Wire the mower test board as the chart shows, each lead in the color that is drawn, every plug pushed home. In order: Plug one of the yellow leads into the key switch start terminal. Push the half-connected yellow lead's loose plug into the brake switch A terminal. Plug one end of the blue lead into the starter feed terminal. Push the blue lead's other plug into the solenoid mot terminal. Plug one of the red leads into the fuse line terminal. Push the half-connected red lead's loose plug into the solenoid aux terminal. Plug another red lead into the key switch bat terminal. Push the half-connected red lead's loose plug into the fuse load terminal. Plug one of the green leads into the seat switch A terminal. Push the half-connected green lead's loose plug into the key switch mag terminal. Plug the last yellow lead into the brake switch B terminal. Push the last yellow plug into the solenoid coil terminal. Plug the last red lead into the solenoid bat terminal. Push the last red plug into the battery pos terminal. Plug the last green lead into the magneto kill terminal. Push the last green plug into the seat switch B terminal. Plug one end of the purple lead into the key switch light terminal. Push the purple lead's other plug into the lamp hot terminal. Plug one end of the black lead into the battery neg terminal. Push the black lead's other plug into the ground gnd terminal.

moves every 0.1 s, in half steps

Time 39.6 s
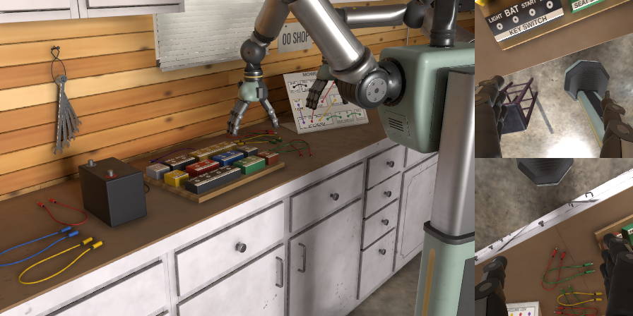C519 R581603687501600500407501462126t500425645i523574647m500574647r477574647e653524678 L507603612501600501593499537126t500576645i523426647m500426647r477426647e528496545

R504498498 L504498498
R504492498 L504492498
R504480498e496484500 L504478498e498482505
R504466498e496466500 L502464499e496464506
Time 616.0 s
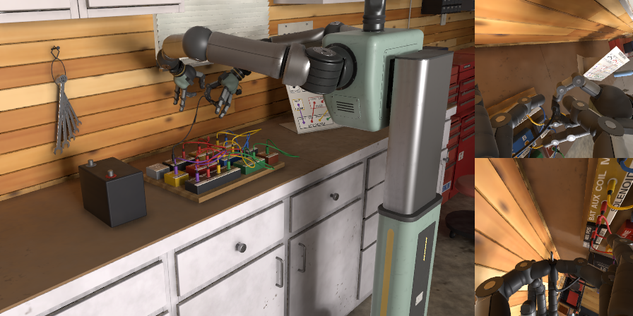C519 R467608719427566483556544429005t500487628i523577645m500509629r477584643e596544732 L457594718538562568574435518023t500521645i523400631m500480646r477399631e470537597

L524522501501502497500
L530524499
L531524496501500497500
L526518494
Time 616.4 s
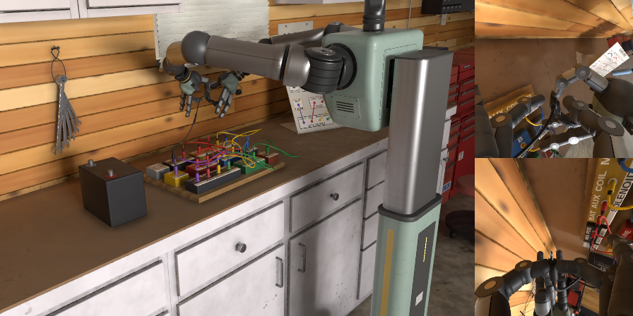C519 R467608719427566483556544429005t500486629i523577645m500509629r477584643e596544732 L462599718539561569573434517023t500521645i523400631m500480646r477399631e469540595

L519514492502500499500t500498500i500498498m500501500r500498498
L515508494m500503499
L511506495t500493498i500499499m500510497r500500499
Rt500507496 Lt500499500i500497497m500502500r500498498
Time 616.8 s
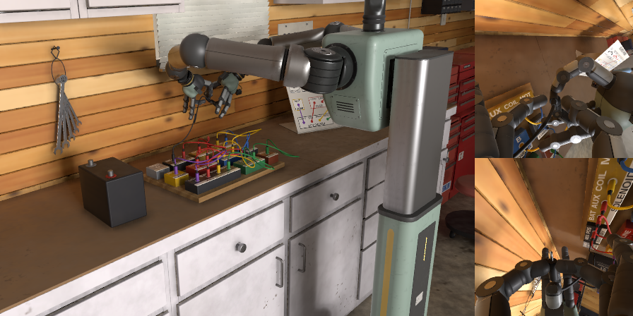C519 R467608719427566483556544429005t500486629i523577645m500509629r477585643e596544732 L465601717539561569573433517018t500519645i523401632m500483645r477400632e468541593

Lt500496499i500498498m500505499r500498498
Lt500500501i500496497m500497502r500496496
Lt500497501m500502502
Lt500497501
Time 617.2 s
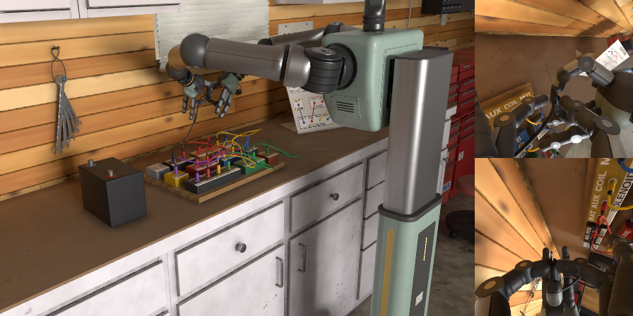C519 R467608719427566483556544429005t500486629i523577645m500509629r477585643e596544732 L465602716540561569573433517013t500516645i523399630m500485647r477402633e468541593

Lt500496500m500504500
Lt500495500m500506500
Lt500499500m500504500
Lt500491496i500502502m500515493r500497497
Lt500482491i500506505m500527484r500499500
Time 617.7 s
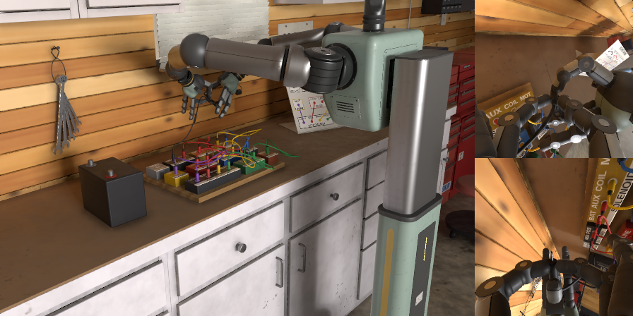C519 R467608719427566483556544429005t500486629i523577645m500509629r477585643e596544732 L465602716540561569573433517007t500514645i523398630m500489647r477402634e468541593

Lt500475486m500536476r500503502
Lt500476487i500506505m500534478r500505504
Lt500476487i500506505m500535478r500506505
Li500506505r500507505
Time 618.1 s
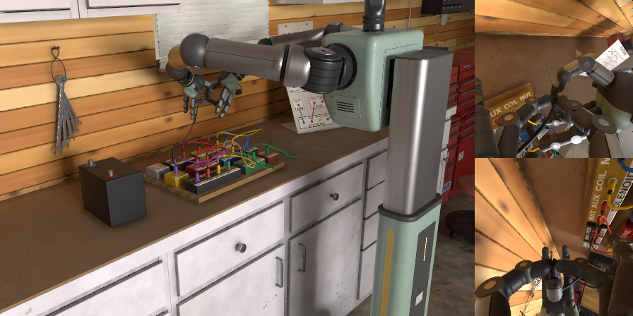C519 R467607719427566483556544429005t500486629i523577645m500509629r477585643e596544732 L465602717540561569573433517005t500512644i523404635m500490646r477406637e468541593

Li500507505r500505503
hold
Lr500504502
L501496497i500502501r500506503
Li500502501r500506503
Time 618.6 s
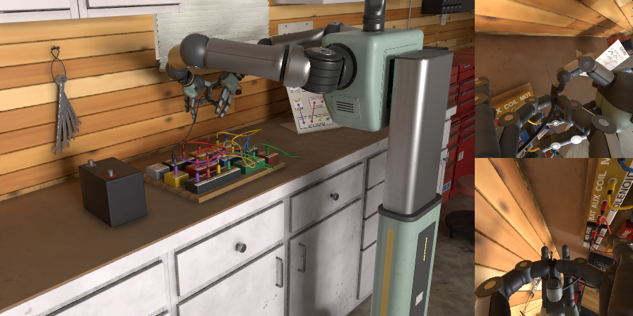C519 R467607719427566483556544429005t500486629i523577645m500509629r477585643e596544732 L465602717540561569573433517005t500512644i523411640m500490646r477413641e468541593

Li500503502r500506503
Li500504502r500505503
hold
hold
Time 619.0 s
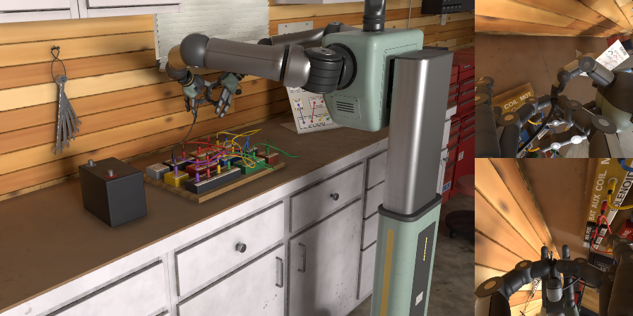C519 R467607719427566483556544429005t500486629i523577645m500509629r477585643e596544732 L465602716540561569573433517005t500512644i523416643m500490646r477420645e468541593

Lt500488495i500499499m500519491r500501500
Lt500499500i500498499m500501500r500498499
Lt500501500m500499500r500498499
hold
Lt500501499m500500499
Lm500500499
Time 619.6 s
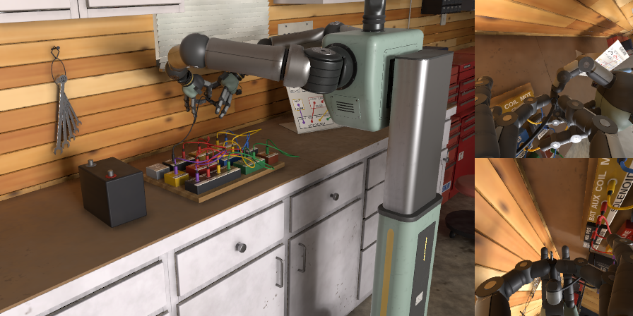C519 R467608719427566483556544429005t500486629i523577645m500509629r477585643e596544732 L465601716539561569573433517011t500515645i523414642m500487647r477419644e468541593

Lt500505499i500499499m500496499r500498499
Lt500506500i500491494m500494500r500489493
Li500487491m500495500r500484490
Rt500507496m500486490 Lt500502500i500487491r500484489
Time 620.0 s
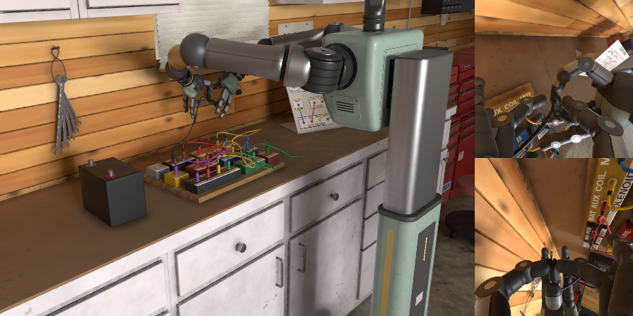C519 R467608719427566483556544429005t500486629i523577645m500509629r477585643e596544732 L465601716539561569573433517020t500520644i523405636m500482646r477408637e468541593

Li500491493r500488491
Lr500493494
L504496498i500497498r500496496
L503496497r500497498
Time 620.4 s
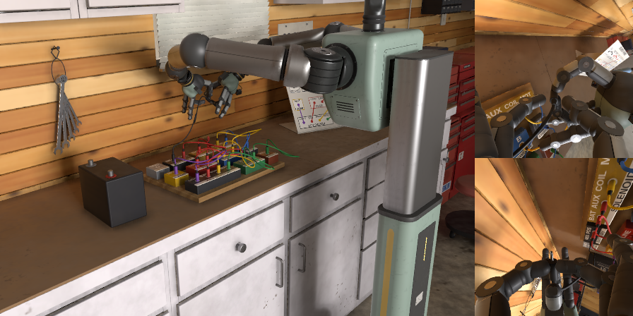C519 R467608719427566483556544429005t500486629i523577645m500510629r477585643e596544732 L465601716540561569573433517021t500520644i523399631m500481646r477399630e468541593

Lt500501501
Lt500497499i500500499m500506498r500500501
Lt500500501i500499499m500501500r500501500
Lt500498499m500503499
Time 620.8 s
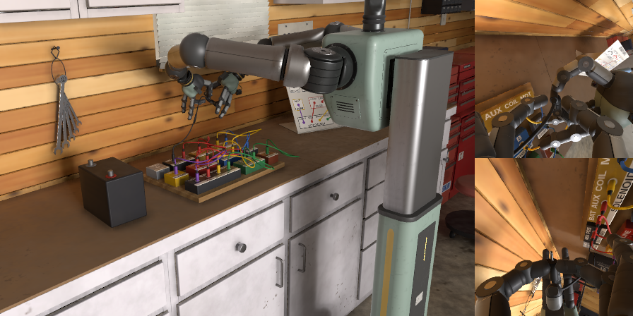C519 R467608719427566483556544429005t500486629i523577645m500510629r477585643e596544732 L465601716540561569573433517018t500519645i523398629m500484646r477399631e468541593

Lt500492498i500501502m500511497r500501501
Lt500498500i500499500m500501501r500497497
Lt500497501m500502502
Lt500498502m500495502
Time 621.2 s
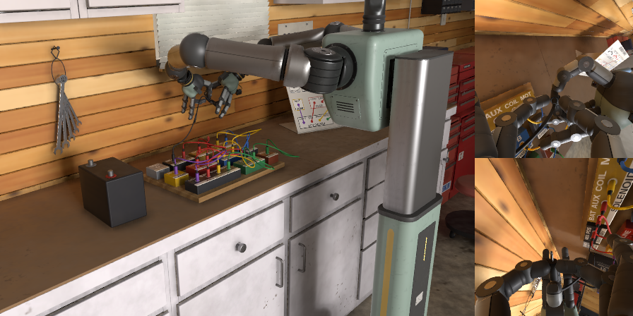C519 R467608719427566483556544429005t500487628i523577645m500510629r477585643e596544732 L465601716540561569573433517011t500516644i523398630m500487647r477401632e468541593

Lt500497501
Lt500495500
Lt500495498i500500499m500510497r500497497
Lt500486493i500502502m500525489r500499499
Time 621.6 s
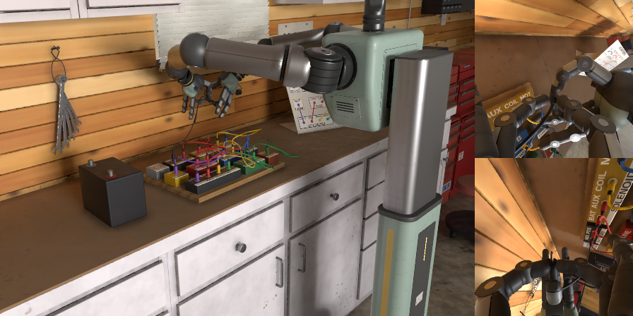C519 R467608719427566483556544429005t500487628i523577645m500510629r477585643e596544732 L465601716540561569573433517008t500513645i523400631m500487646r477402633e468541593

Lt500479488i500505504m500535480r500502502
Lt500478487i500506505m500534479r500505504
Lt500477488i500507505r500506504
Lt500481490i500506505m500529483r500505504
